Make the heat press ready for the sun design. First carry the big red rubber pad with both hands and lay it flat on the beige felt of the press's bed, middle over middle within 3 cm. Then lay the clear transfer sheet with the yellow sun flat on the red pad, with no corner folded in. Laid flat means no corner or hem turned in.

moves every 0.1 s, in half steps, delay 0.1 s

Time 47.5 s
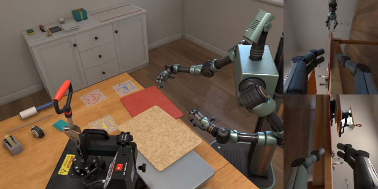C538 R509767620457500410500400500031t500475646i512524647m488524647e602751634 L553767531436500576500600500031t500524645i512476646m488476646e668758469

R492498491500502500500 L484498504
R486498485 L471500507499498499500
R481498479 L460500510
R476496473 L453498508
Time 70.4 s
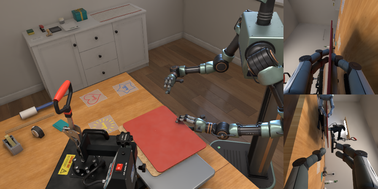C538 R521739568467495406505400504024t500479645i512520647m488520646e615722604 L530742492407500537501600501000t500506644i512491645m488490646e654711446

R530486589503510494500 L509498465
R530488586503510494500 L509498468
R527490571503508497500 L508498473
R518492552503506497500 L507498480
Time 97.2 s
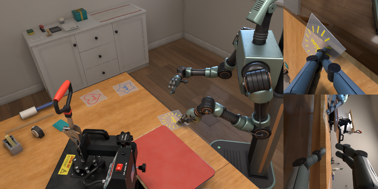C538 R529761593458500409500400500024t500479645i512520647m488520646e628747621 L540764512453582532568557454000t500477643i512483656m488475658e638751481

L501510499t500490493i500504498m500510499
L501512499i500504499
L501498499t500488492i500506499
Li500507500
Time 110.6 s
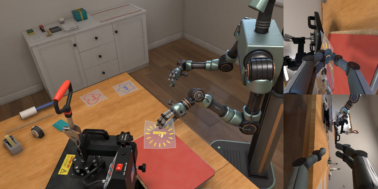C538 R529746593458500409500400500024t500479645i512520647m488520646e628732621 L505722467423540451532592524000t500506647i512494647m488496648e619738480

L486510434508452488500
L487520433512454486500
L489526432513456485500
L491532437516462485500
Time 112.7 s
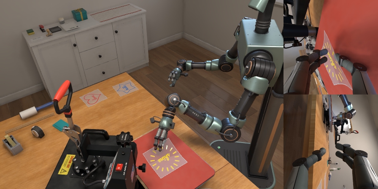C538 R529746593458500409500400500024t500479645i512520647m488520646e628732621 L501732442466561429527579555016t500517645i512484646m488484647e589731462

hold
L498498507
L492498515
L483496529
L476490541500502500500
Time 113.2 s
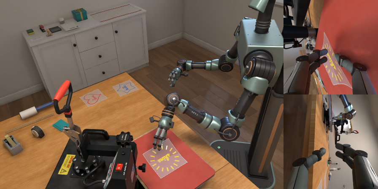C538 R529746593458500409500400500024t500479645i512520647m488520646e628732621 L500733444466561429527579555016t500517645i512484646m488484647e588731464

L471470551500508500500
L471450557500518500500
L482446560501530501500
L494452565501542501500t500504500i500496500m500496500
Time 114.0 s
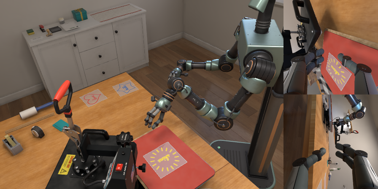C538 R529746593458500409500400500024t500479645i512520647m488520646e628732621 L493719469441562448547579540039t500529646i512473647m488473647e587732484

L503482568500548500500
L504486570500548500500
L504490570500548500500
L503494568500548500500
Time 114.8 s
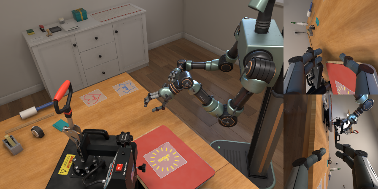C538 R529746593458500409500400500024t500479645i512520647m488520646e628732621 L493715499421561496561579503045t500532646i512470647m488470647e595734491

L500498521
hold
hold
hold
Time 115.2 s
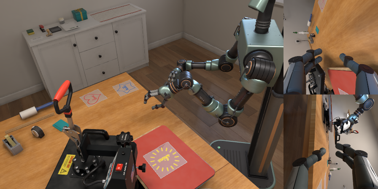C538 R529746593458500409500400500024t500479645i512520647m488520646e628732621 L493715503421561504561579497045t500532646i512470647m488470647e595734491

hold
hold
hold
L501498499500502500500
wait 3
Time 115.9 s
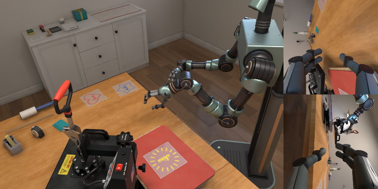C538 R529746593458500409500400500024t500479645i512520647m488520646e628732621 L493715503421561504561579496045t500532646i512470647m488470647e595734490

hold
hold
hold
hold
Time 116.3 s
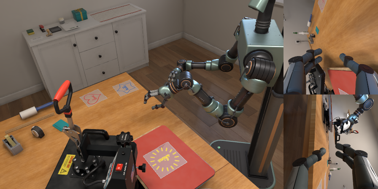C538 R529746593458500409500400500024t500479645i512520647m488520646e628732621 L493715503421561504561579496045t500532646i512470647m488470647e595734490

hold
hold
hold
hold
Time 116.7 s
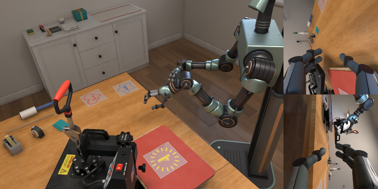C538 R529746593458500409500400500024t500479645i512520647m488520646e628732621 L493715503421561504561579496045t500532646i512470647m488470647e595734490

done
